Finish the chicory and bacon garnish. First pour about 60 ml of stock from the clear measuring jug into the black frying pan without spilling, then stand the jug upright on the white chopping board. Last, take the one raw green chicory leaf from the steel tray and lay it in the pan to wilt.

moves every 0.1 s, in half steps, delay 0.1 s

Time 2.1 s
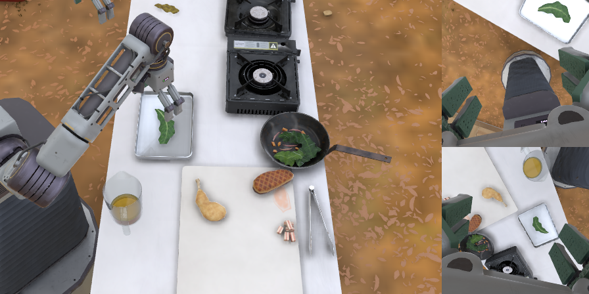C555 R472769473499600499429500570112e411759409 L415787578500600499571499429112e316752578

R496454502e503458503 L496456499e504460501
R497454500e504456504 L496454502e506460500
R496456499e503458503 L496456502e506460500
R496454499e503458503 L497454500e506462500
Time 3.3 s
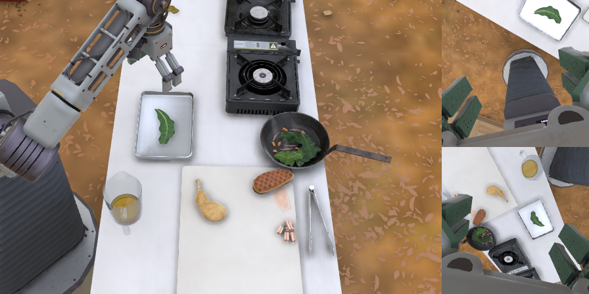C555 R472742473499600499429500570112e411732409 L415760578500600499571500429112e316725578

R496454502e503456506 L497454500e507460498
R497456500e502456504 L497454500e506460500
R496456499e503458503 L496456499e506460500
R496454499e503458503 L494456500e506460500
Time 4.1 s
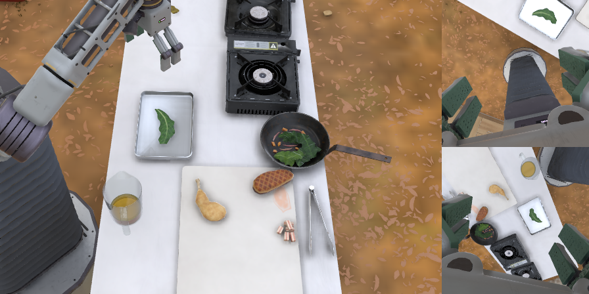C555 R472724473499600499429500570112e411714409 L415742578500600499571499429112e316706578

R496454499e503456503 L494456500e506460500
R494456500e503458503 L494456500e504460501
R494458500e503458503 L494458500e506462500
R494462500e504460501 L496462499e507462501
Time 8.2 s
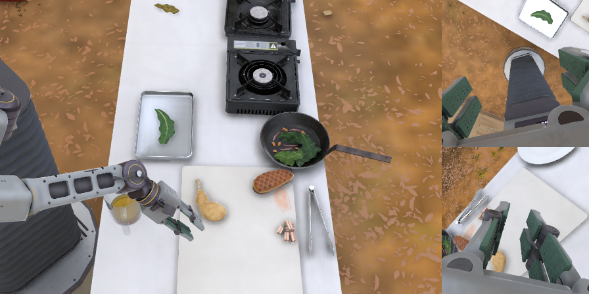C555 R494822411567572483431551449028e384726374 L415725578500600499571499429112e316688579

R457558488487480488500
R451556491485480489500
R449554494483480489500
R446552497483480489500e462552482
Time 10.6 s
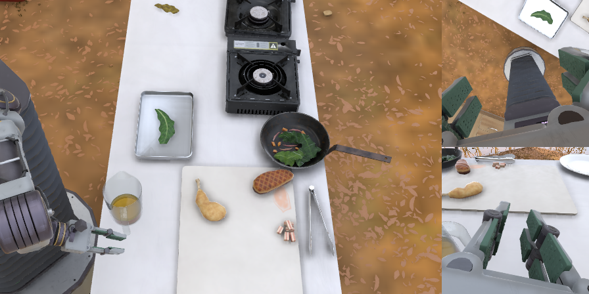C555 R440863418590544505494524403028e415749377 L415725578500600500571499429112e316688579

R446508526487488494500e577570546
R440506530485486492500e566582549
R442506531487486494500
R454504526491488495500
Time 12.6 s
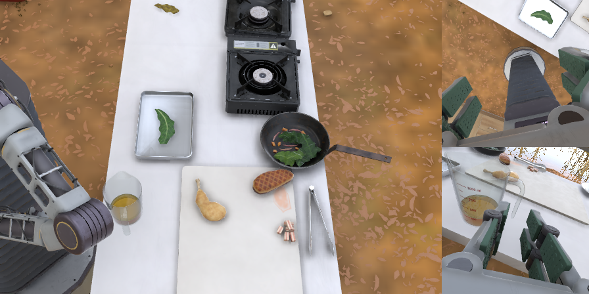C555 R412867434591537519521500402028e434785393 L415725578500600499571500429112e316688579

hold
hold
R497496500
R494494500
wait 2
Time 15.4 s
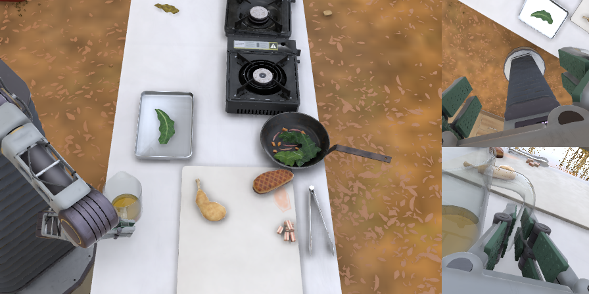C555 R445882439591538516516501401009e438779394 L415725578500600499571500429112e316688579

hold
R496492499
R496478499
R503454503
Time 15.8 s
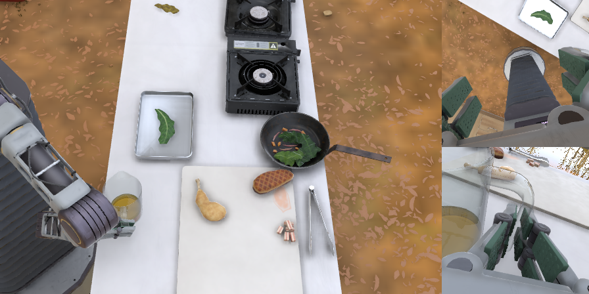C555 R445882439591538516516501401009e437778394 L416725578500600499571500429112e316688579

R515428508501502499500
R536418517504504498500
R559426527506508500500
R579440535506510500500
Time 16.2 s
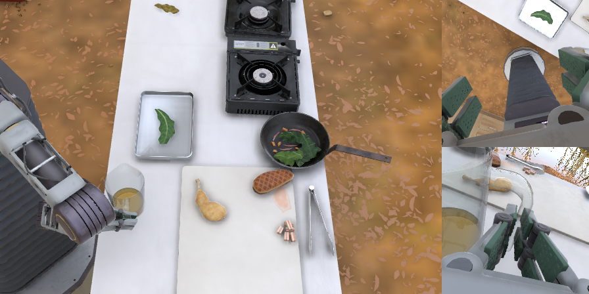C555 R449869441591538513515499401009e437766392 L415725578500600499571500429112e316688579

R588450537504510498500
R589458538504510498500
R589462538501510499500
R591468540499512499500
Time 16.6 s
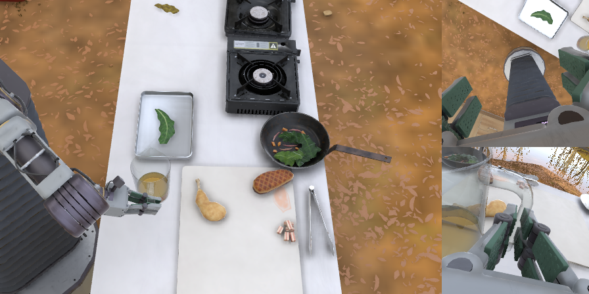C555 R468859449592538506507500400009e435756390 L416725578500600499571500429112e316688579

R592472541497512500500
R594476543494510500500
R595480541493510499500
R595482541493510499500
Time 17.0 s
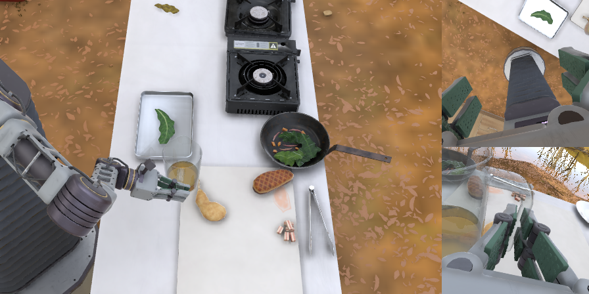C555 R489854457592538496498494400009e437758391 L415725578500600499571500429112e315688579

R595484541492510500500
R595482541492512500500
R595482541492512500500
R594482543489510501500
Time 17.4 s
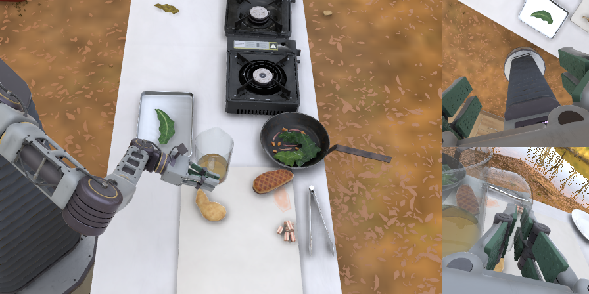C555 R510852466591538484489485402009e442768397 L416725578500600500571500429112e315688579

R594482543486510501500
R594482543483510501500e534552566
R595482541479510502500
R595480541473510505500
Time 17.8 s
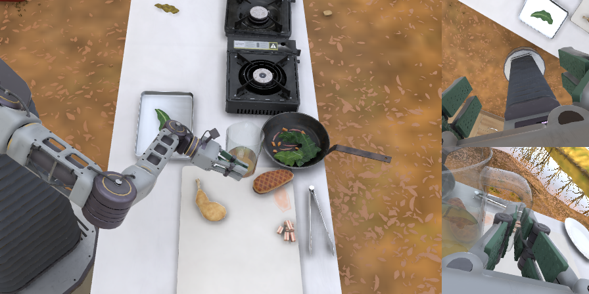C555 R531850475589537472481473405009e448780408 L416725578500600500571500429112e315688579

R587482539472510507500
R578482536469508507500
R571480535468508506500
R555478531466506507500
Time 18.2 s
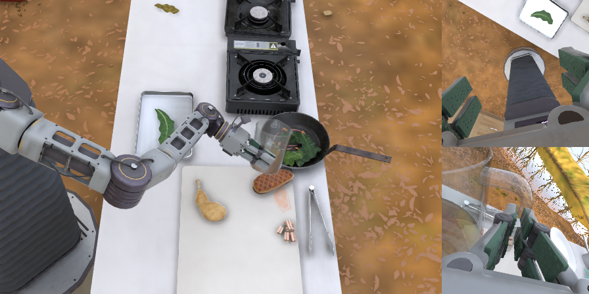C555 R552847483584534457476451416009e455789427 L416725578500600500571500429112e315688579

R531478528468502509500
R514478523468500509500
R504480520469498507500
R502482518475498507500
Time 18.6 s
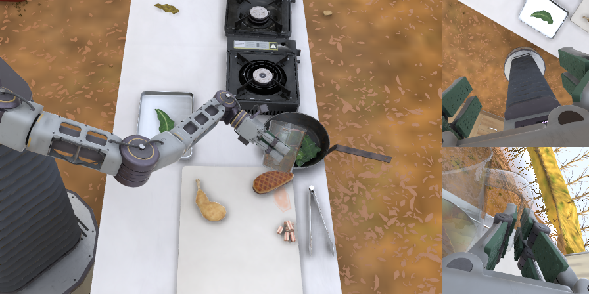C555 R561844489580527446478430432009e457792444 L416725578500600499571500429112e315688579

R501488514482500505500
R501490511487500502500
R498492509490500502500
R497492506493500502500
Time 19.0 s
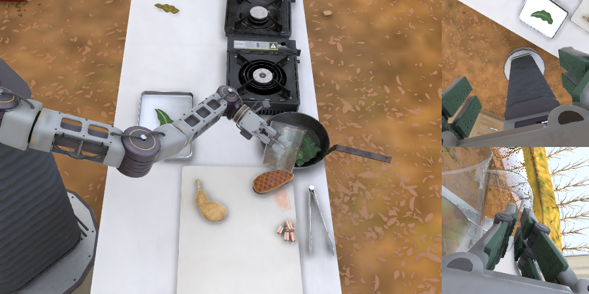C555 R562842492579522443482419444009e457793451 L416725578500600500571500429112e315688579

hold
hold
hold
hold
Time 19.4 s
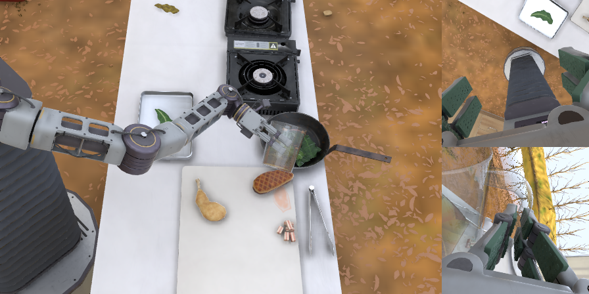C555 R562842493579521442483417447009e458793452 L416725578500600499571500429112e315688579

hold
R494492500
hold
hold
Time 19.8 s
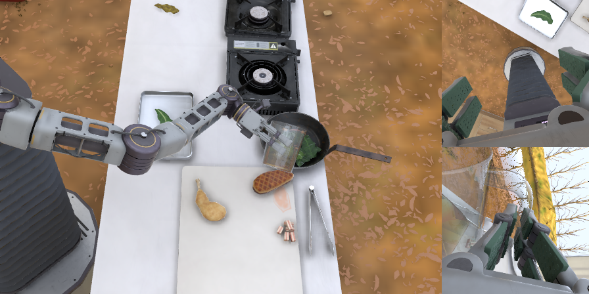C555 R562842493579521442483417447009e458793452 L416725578500600499571500429112e315688579

hold
hold
hold
hold
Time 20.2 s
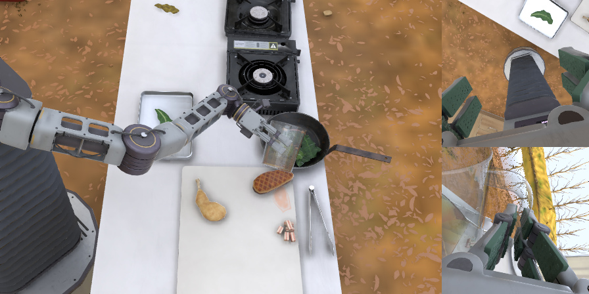C555 R562842493579521442483417447009e458793452 L416725578500600499571500429112e315688579

hold
hold
hold
hold
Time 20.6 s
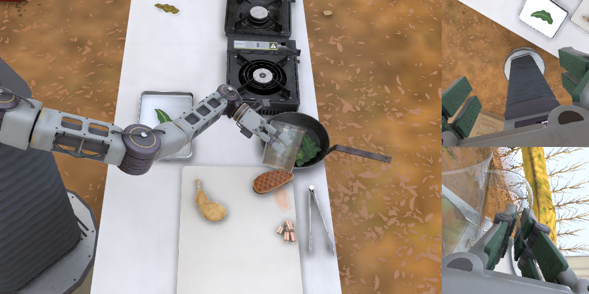C555 R562842493579521442483417447009e458793452 L416725578500600499571500429112e315688579

R497492503496500502500
R499492507492500503500
R499492513489500503500
R501492514486500503500
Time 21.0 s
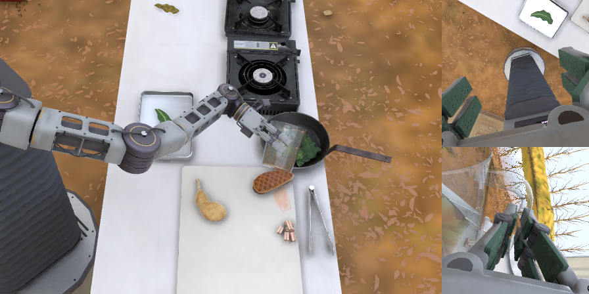C555 R562842494578520441484415450009e457793454 L416725578500600499571500429112e315688579

R499492516486500503500
R498494511489500503500
R498494509493498502500
R499494504494498500500
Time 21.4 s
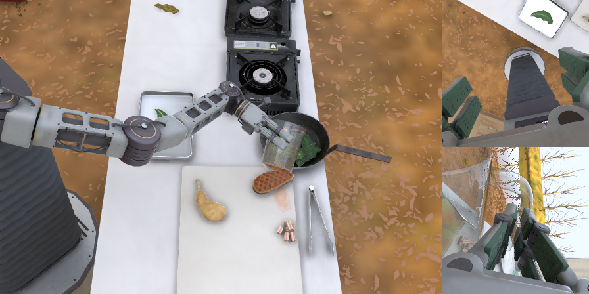C555 R563842497578516439487410459009e457794460 L416725578500600499571500429112e315688579

R497494503497500500500
hold
hold
R496492499
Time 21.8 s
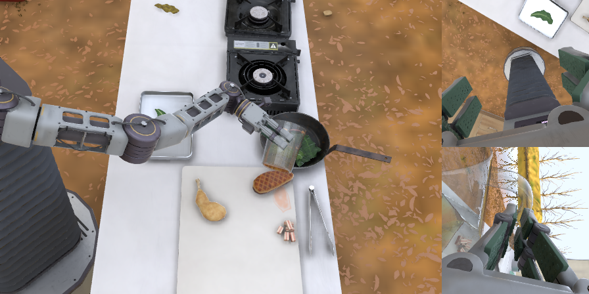C555 R564842497578515439487409461009e457794462 L416725578500600500571500429112e315688579

hold
hold
hold
hold
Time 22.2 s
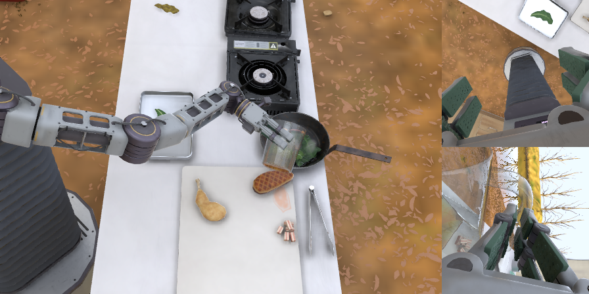C555 R564842497578515439487409461009e457794462 L416725578500600499571500429112e315688579

hold
hold
R494494497504500498500
R493492493507500498500
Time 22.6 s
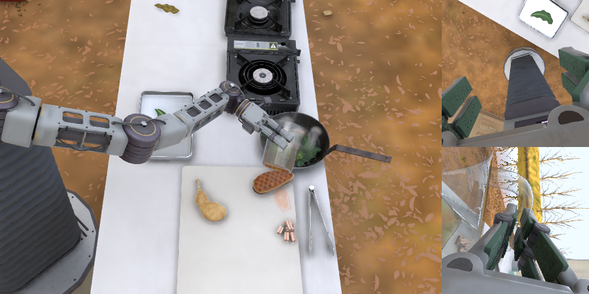C555 R564842497578515439487409461009e457794462 L416725578500600499571500429112e315688579

R492492488508500497500
R494494486513500495500
R492496485514500494500
R491494486514500494500
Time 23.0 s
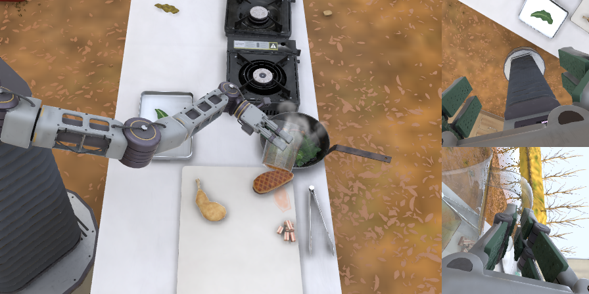C555 R563842495578518440486412455009e457794457 L416725578500600499571500429112e315688579

R492494488513500495500
R492494490511500497500
hold
R496494499
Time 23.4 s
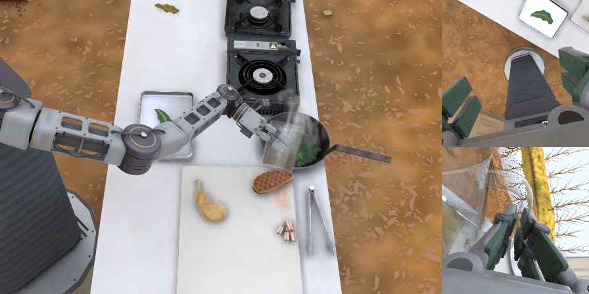C555 R562842493579521442483417447009e457793452 L416725578500600499571500429112e315688579

hold
hold
hold
hold
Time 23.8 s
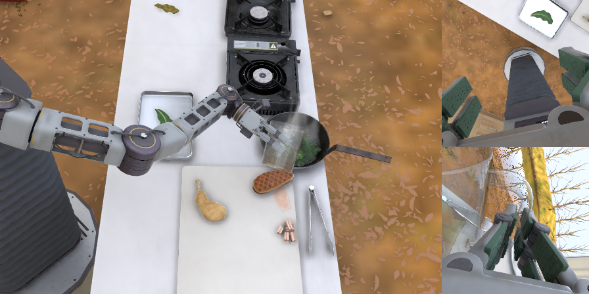C555 R562842493579521442483417447009e457793452 L416725578500600499571500429112e315688579

hold
hold
hold
hold
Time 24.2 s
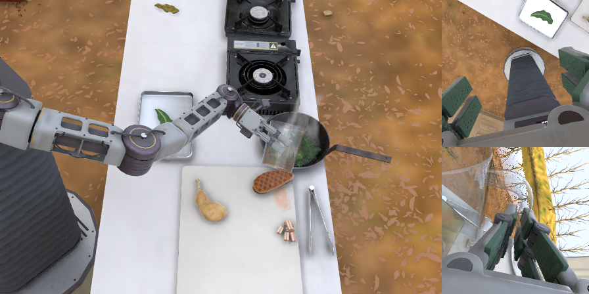C555 R562842493579521442483417447009e457793452 L416725578500600499571500429112e315688579

hold
hold
hold
hold
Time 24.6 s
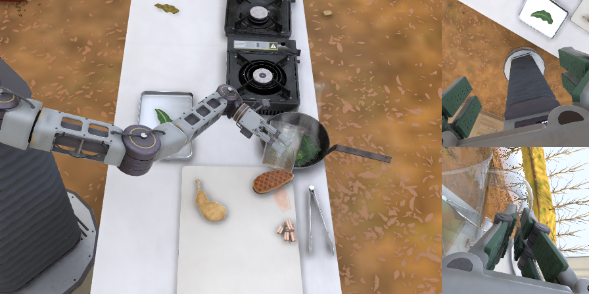C555 R562842493579521442483417447009e457793452 L416725578500600499571500429112e315688579

hold
hold
hold
hold
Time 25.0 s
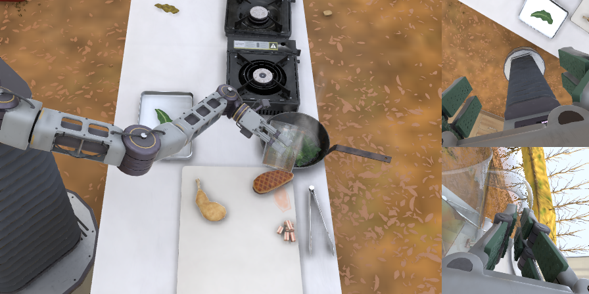C555 R562842493579521442483417447009e457793452 L416725578500600499571500429112e315688579

hold
hold
hold
hold
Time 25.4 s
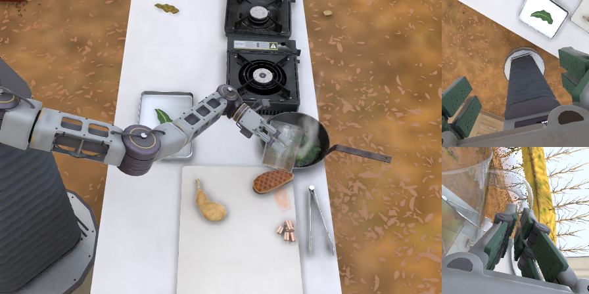C555 R562842493579521442483417447009e457793452 L416725578500600499571500429112e315688579

hold
hold
hold
hold
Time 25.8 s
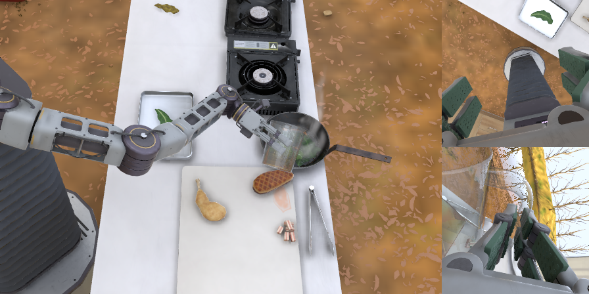C555 R562842493579521442483417447009e457793452 L416725578500600499571500429112e315688579

hold
hold
hold
hold
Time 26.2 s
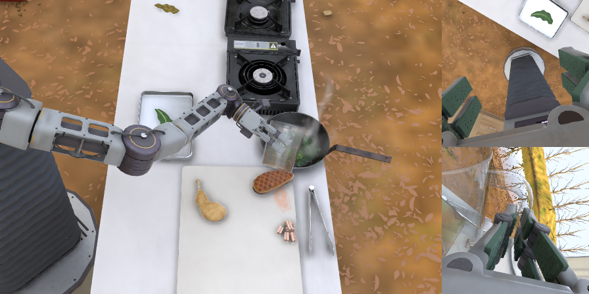C555 R562842493579521442483417447009e457793452 L416725578500600499571500429112e315688579

hold
hold
hold
hold
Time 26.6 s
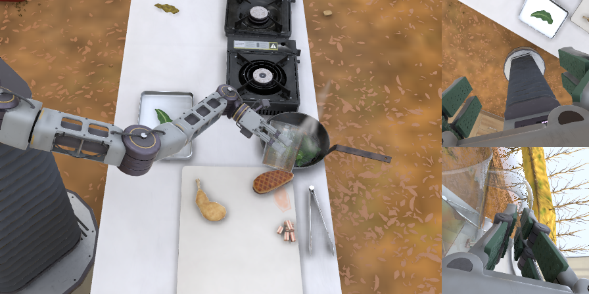C555 R562842493579521442483417447009e457793452 L416725578500600499571500429112e315688579

hold
hold
hold
hold
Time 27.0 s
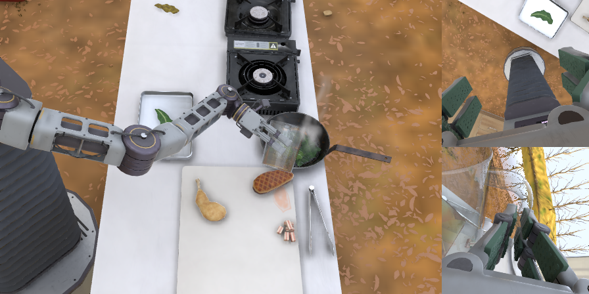C555 R562842493579521442483417447009e457793452 L416725578500600499571500429112e315688579

hold
hold
hold
hold
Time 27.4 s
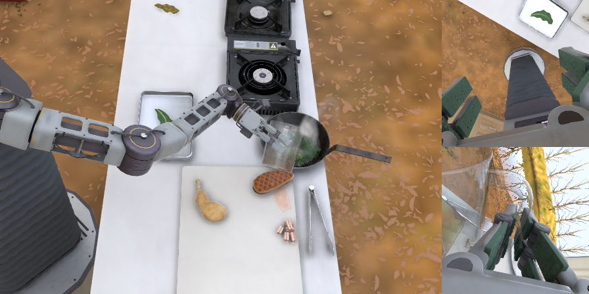C555 R562842493579521442483417447009e457793452 L416725578500600499571500429112e315688579

hold
hold
hold
hold
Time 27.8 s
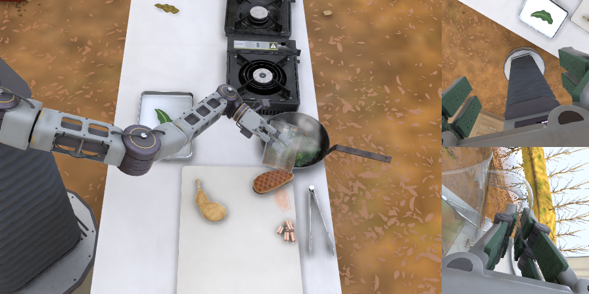C555 R562842493579521442483417447009e457793452 L416725578500600499571500429112e315688579

hold
hold
hold
hold
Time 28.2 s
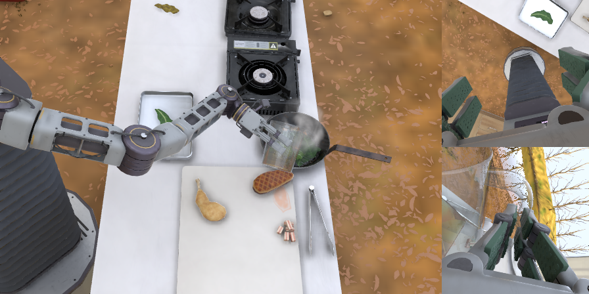C555 R562842493579521442483417447009e457793452 L416725578500600499571500429112e315688579

hold
hold
hold
hold
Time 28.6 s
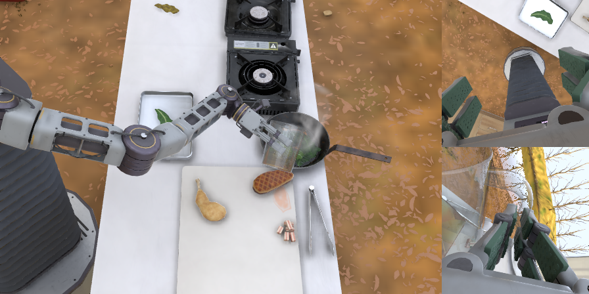C555 R562842493579521442483417447009e457793452 L416725578500600499571500429112e315688579

hold
hold
hold
hold
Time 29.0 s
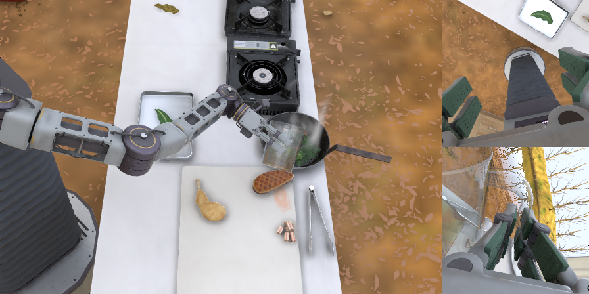C555 R562842493579521442483417447009e457793452 L416725578500600499571500429112e315688579

hold
hold
hold
hold
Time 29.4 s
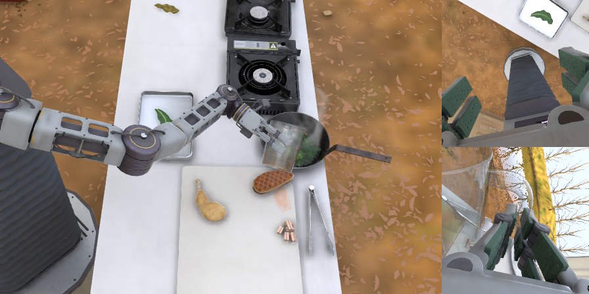C555 R562842493579521442483417447009e457793452 L416725578500600499571500429112e315688579

hold
hold
hold
hold
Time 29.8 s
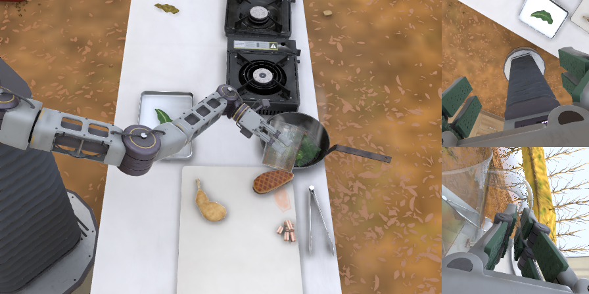C555 R562842493579521442483417447009e457793452 L416725578500600499571500429112e315688579

hold
hold
hold
hold
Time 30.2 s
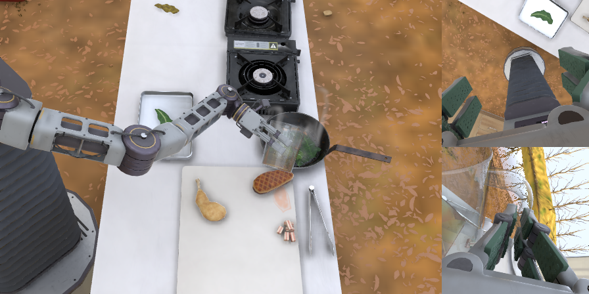C555 R562842493579521442483417447009e457793452 L416725578500600499571500429112e315688579

hold
hold
hold
hold
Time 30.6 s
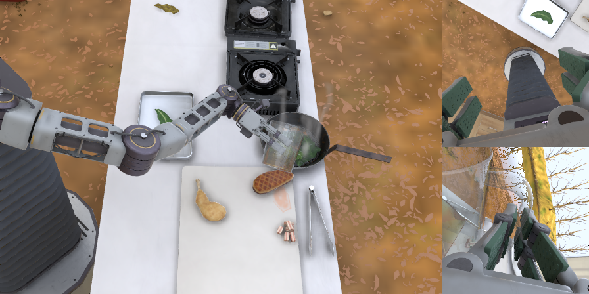C555 R562842493579521442483417447009e457793452 L416725578500600499571500429112e315688579

hold
hold
hold
hold
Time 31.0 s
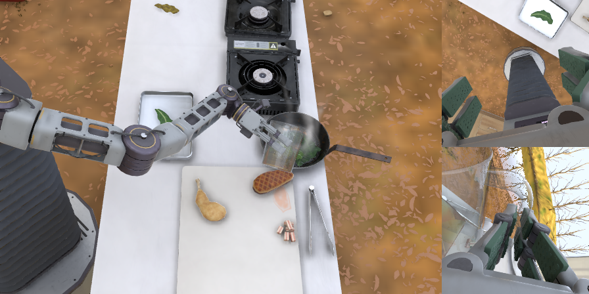C555 R562842493579521442483417447009e457793452 L416725578500600499571500429112e315688579

hold
hold
hold
R496496496507500498500
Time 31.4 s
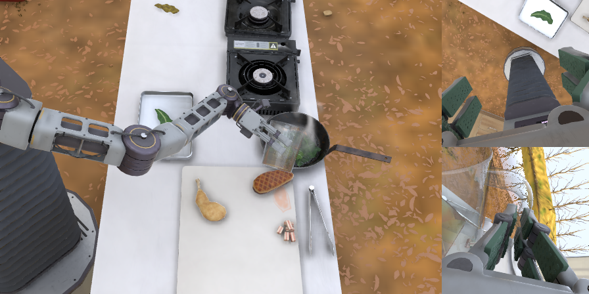C555 R562842493579521442483417447009e457793452 L416725578500600499571500429112e315688579

R494496492513500495500
R491500483520500493500
R489502479527500492500
R491506478532502489500
